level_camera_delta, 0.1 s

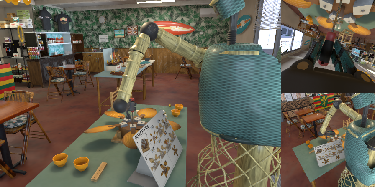R -69 463 1306, 23 34 91, -97 0 24, 32. Base. Camera 1491, -1 27 96, 100 2 0

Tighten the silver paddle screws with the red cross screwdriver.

R500505500500504500490 B500500500
